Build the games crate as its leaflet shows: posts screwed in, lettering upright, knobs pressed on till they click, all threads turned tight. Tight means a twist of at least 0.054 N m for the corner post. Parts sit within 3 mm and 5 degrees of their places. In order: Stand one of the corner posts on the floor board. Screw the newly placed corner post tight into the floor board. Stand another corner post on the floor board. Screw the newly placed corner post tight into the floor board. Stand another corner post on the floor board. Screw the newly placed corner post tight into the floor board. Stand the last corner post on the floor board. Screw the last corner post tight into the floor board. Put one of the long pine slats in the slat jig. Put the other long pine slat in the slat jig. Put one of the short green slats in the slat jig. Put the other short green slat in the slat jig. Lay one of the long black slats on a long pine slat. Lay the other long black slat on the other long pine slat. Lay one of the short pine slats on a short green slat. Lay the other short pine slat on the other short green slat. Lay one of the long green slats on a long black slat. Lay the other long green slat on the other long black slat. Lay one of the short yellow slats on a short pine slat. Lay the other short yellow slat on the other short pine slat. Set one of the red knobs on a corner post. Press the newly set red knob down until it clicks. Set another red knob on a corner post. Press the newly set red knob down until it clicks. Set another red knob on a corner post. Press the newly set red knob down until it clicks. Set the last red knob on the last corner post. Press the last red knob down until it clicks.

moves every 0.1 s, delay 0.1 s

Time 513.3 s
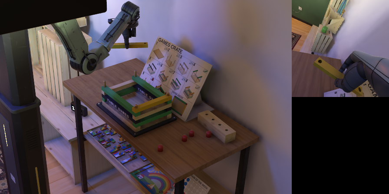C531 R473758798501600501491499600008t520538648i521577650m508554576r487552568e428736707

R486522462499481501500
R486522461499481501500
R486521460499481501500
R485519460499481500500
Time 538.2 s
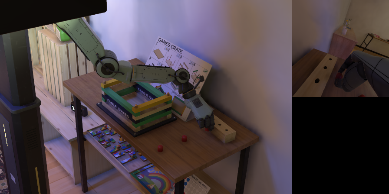C531 R568807689523597512547499412007t520538649i521576650m508553577r487550569e452731688

R479478512501491500500
R476475514501489500500
R473473516500487500500
R470471518500486500500
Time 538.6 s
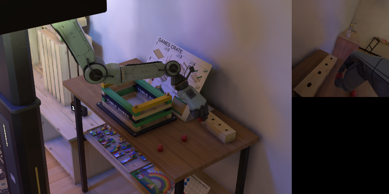C531 R560797694522596515559499419008t520538649i521576650m508554576r486551568e439737687

R468470519500485500500
R466470521501484501500
R465472522501484501500
R464473522500484501500
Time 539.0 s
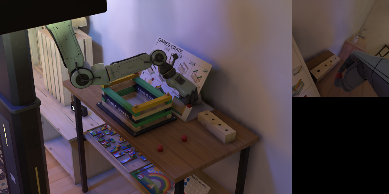C531 R546783703518596519576499435008t520538649i521576650m508554576r486551568e425741685

R463476522500485501500
R464481522501487501500t503513497i501488497
R470491519501489501500
R478501513501492501500
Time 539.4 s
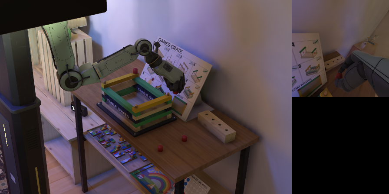C531 R531772713513597522588499452008t520537649i521576650m508554576r486551568e414743682

R487505507501495500500
hold
R498502500
R499501500
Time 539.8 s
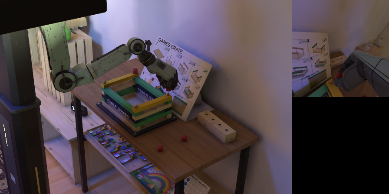C531 R525772717511597524591499460008t521538649i521576650m508554576r486551568e409743681

hold
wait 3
R498501499
hold
hold
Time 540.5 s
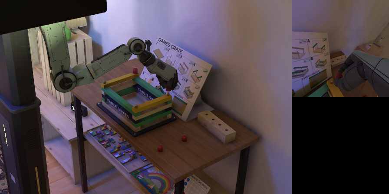C531 R524773717511596524591499460008t521538649i521576650m508554576r486551568e409743681

R499501500
R500505505
R500509510
R500512510
R500513506
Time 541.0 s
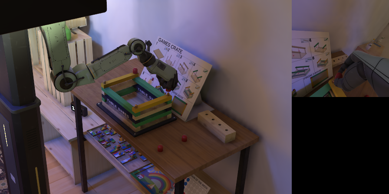C531 R525775720511596524592500460008t521538649i521576650m508554576r486551568e409743681

R499511503
R498509500t500513496i502487496
R498509499
R499508498
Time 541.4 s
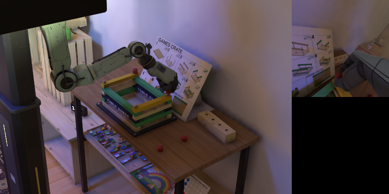C531 R525779722511596524592499460008t521538649i521576650m508554576r486551568e409743681

R499505499
hold
hold
hold
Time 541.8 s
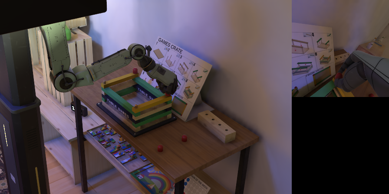C531 R525782722511596524591500460008t520537649i521575650m508554576r486551568e408743681

Rt501507498i501494498
Rt500499500i500499500
Ri500501500
hold
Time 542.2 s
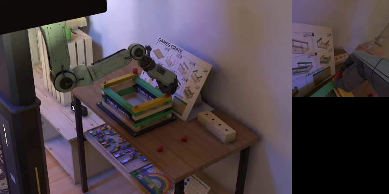C531 R525782722511596524591499460009t520536649i521576650m508554576r486551568e408743681

Rt500499500i500501500
hold
Rt500495500i499504500m500500501r500500501
Rt500494500i499506500m500500502r500498505
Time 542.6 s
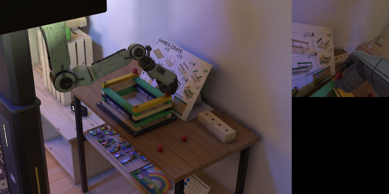C531 R525782722511596524591499460012t520535649i521578650m508554576r486551568e408743681

Ri499504500m500499508r500499506
Rt500498500i500501500m500499505r501499506
Rm500499508r501499506
Rm500500506r500499505
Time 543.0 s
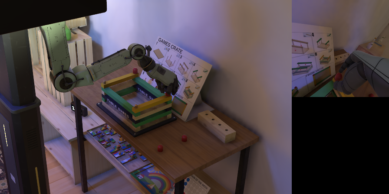C531 R525782722511596524591499460019t520529649i520583650m508553582r486550574e408743681

Rm500500506r500499504
hold
hold
R499492499
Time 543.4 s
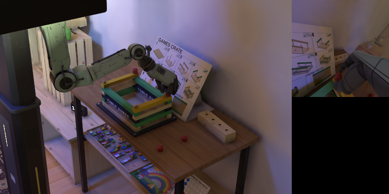C531 R525782722511596524591499460019t519529649i520583650m508552589r487548579e408743681

R500485498
R506484496
R512488494500500501500
R515495494
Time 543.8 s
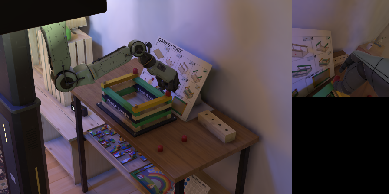C531 R526776721511596524591499460019t519529649i520583650m508552589r487548580e410743682

R514503494
R508507496
R501509498
R498511498
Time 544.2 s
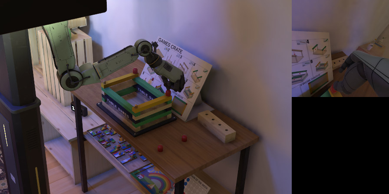C531 R532776719510597524592500460020t519528649i520583650m508552589r487548580e415743683

R498514499t500502500
R499515499
R499513499t499502500
R499509500t498502500
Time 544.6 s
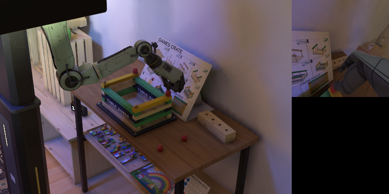C531 R531776719510596525592501460019t521529649i520583650m508552589r487548580e415743683

R500504500498501499500
R500497500
R499491499t498502499
R498491499t500501500
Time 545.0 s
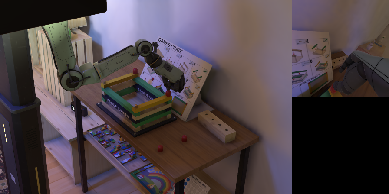C531 R532776719510597524591501459018t519530649i520583650m508552589r487548580e416743683

Rt501499500
hold
hold
R501493495499497500500
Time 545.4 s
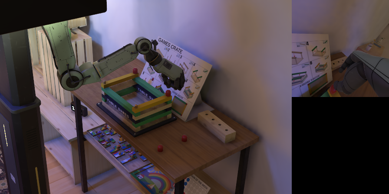C531 R531773719511597523591500459018t519530649i520583650m508552589r487548580e416743683

R503488488498494501500
R506499475497491501500
R509515465496487502500
R510525461495484502500
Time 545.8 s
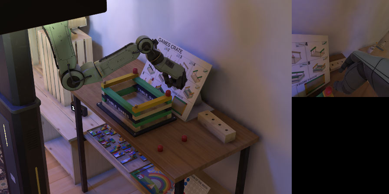C531 R533771714508597521594499467018t520530649i520583650m508552589r487548580e417743683

R510528463494484501500
R509530465494484500500
R508531466494484500500
R507533467494484499500
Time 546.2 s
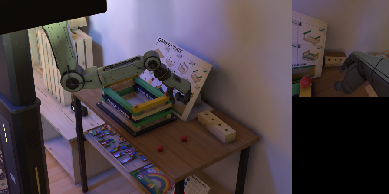C531 R538783697501599514600500492018t520530649i520583650m508552589r487548580e419742680

R507534468493484499500
R507534470494484499500
R506533473495486499500
R504527480496490498500
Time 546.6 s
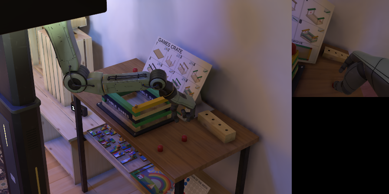C531 R541798683499600505599500517019t520530649i520583650m508552589r487548580e424741677

R502519487497493498500
R500510493
hold
R498500500499500500500
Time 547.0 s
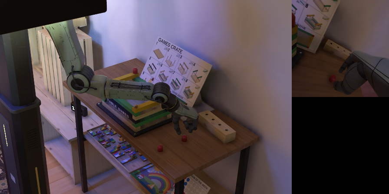C531 R543807677500600501596500528019t520530649i520583650m508552589r487548580e428741675

hold
R499501499
R499502499
R499510502
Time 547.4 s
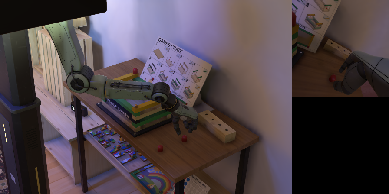C531 R543807677500600500596500528019t520530649i520583650m508552589r487548580e428741675

R499520505
R499522504
R499519501
R499511500
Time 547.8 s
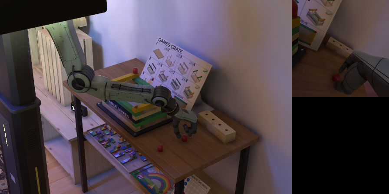C531 R543813678500600500596500528019t520530649i520583650m508552589r487548580e429740675

hold
hold
hold
Rt500502500i500497500
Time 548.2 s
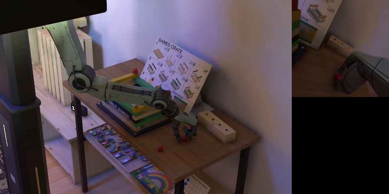C531 R543816679500600500596500528019t520530649i520583650m508552589r487548580e429740675

Rt500505500i501494500
Rt500505500
Rt500505500i501494500
Rt500504500i500494500
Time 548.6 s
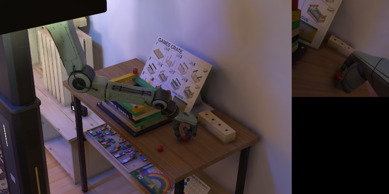C531 R543816679500600500596500528011t520534649i521577650m508552589r487548580e429740675

Rt500499500i500499500
Rt500504498i500495498r500500499
Rt500510497i501491497m500500497r500500497
Rt501514496i502488496m500500496r500500496
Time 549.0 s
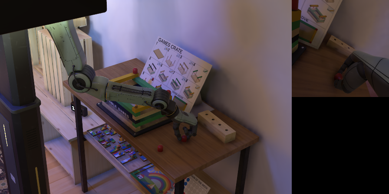C531 R543816679500600500596500528010t520535648i521575650m508552589r487548579e429740675

Rr500500496
Rt501512497m500500496r500500497
Rm500500496r500500497
Rm500500496r500501497
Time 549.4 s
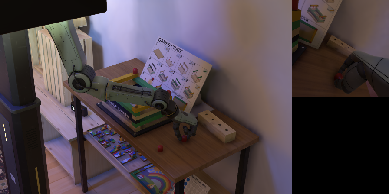C531 R543816679500600500596500528008t520536648i521574650m508553584r487548574e429740675

R499499499m500500496r500501497
R499490499m500500496r500501497
R497480499
R489470502501495500500m500501497r500501497
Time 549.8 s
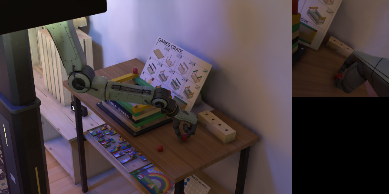C531 R543813679500600500596500528008t520536648i521574650m508553579r487550570e429740675

R479464505501490500500
R471463507500487500500
R465466508500485501500r500501499
R461469509500485501500
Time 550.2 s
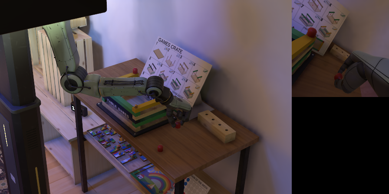C531 R533797682501600500591499542009t520536648i521574650m508554576r487551568e421742676

R460471510501484501500
R459473511501484501500
R458474511500484501500
R457475511500484502500
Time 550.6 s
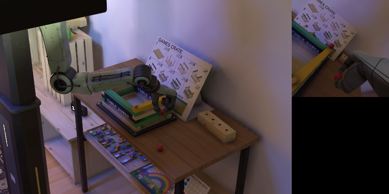C531 R516784687502600500578499562009t520536648i521574650m508554576r487551567e410743678

R456477511501485502500
R457481511501486501500
R460485510501487501500
R468492508501490502500
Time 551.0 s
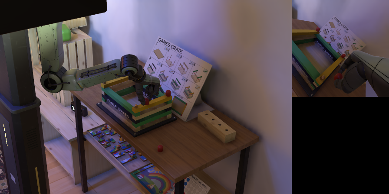C531 R497774692502600500563499578009t520536648i521574650m508554576r487551567e400744680

R478498505500494502500
R488501502500497501500
hold
hold
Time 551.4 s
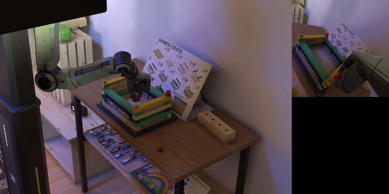C531 R489772695501600500556500583009t520536648i521574650m508554576r487551567e394743681

hold
R496509500
R494517502
R494517501
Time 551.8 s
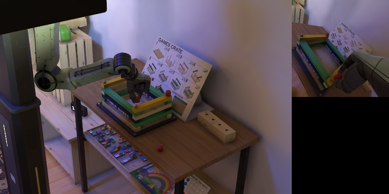C531 R489775695500600500556500583009t520536648i521574650m508554576r487551567e393743681

R497513499
R499511499
R499510499
R499507499
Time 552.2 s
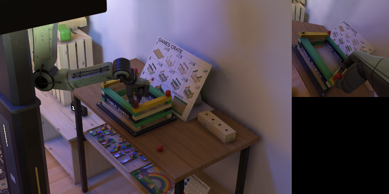C531 R488781695500600500556500583009t520536648i521574650m508554576r487551567e390743682

hold
hold
hold
Rt501506499i501494499
Rt501500500i500499500
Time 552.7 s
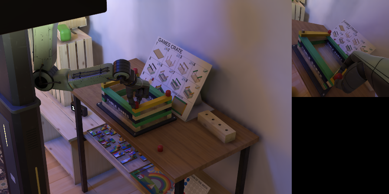C531 R488782695500600500556500583009t520536648i521574650m508554576r487551567e390743682

Rt500499500i500501500
hold
Rt500499500i500501500
Rt500499500
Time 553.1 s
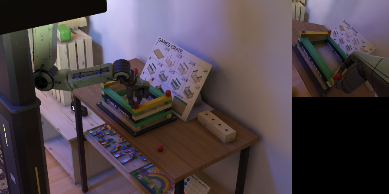C531 R488782695500600500556500583012t520534648i521576650m508554576r487551567e390743682

Rt499496500i499504500
Rt500497500
Ri499504500m500500502r500499504
Rm500500507r500499506
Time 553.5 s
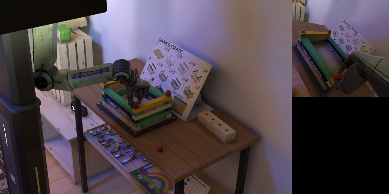C531 R488782695500600500556500583017t519531648i520580650m508554576r487551567e390743682

Rt500499500i500502500r500499506
Rm500500505r500499507
Rr500499506
Rm500500503r500499505
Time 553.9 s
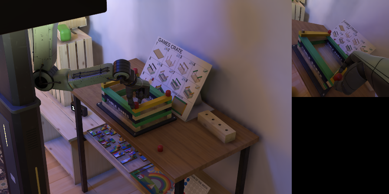C531 R488782695500600500556500583018t520530648i520582650m508553583r487549576e390743682

hold
Rm499500503
Rm499500503
R499495498
R499485499m500500502
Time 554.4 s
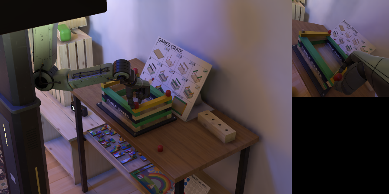C531 R488782695500600500556500583019t520530648i520583650m508553587r487549580e390743682

R503482504
R509488513
R510497515m500500501
R506507509
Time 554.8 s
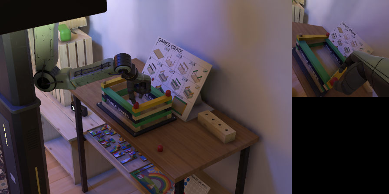C531 R490775698500600500556500583019t519530648i520583650m508553589r487549580e393743680

R501512503
R498513499
R498514499
R499514499
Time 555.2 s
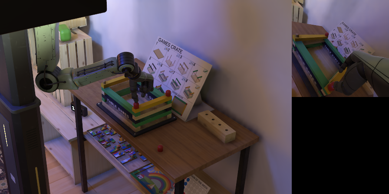C531 R492777701500600499556500583019t519530648i520583650m508553589r487549580e394743680

R500511499
R500507499t501499502
R499501499
R498493499
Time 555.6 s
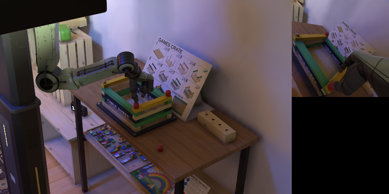C531 R492777701500600498556501582019t519529648i520583650m508553589r487549580e395743680

R498491499
R499494499
Rt500500499
hold
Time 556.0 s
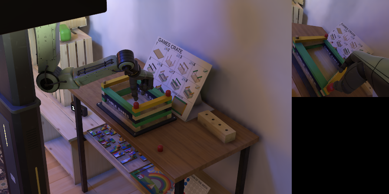C531 R492774701500600500556500583019t520529650i520583650m508553589r487549580e395743680

R499501498
R500497496500501500500
R502490492500503500500
R508493482500507500500
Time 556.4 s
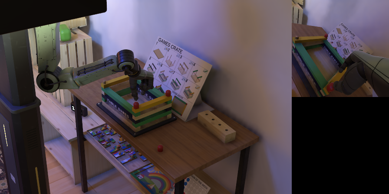C531 R492773701500600500557500582019t520529649i520583650m508553589r487549580e395743680

R515506470500511500500
R519519463500514500500
R519527461500516500500
R519531461500517500500
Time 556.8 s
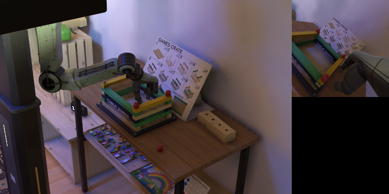C531 R498775689500600501569500572019t520529649i520583650m508553589r487549580e398743680

R518533462499517500500
R517534464499517500500
R517535465499517499500
R517536467499517499500
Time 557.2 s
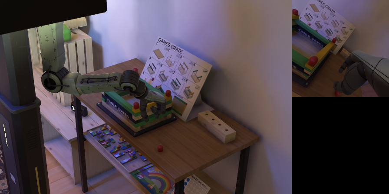C531 R507788673499600501585500552019t520529649i520583650m508553589r487549580e401744680

R515535469499515499500
R511530475498512499500
R507523483498509499500
R504515491499505499500
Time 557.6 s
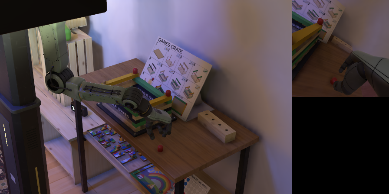C531 R513803660500600501595500532019t520529649i520583650m508553589r487549580e405744678

R501507496
R499502499
hold
hold
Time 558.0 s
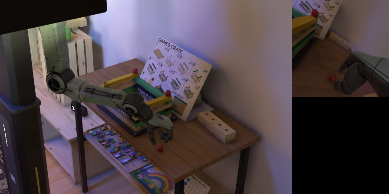C531 R515807658500600500596500528019t520529649i520583650m508553589r487549580e406744678

R499507502500501500500
R499513504
R499517504
R499518503499500500500
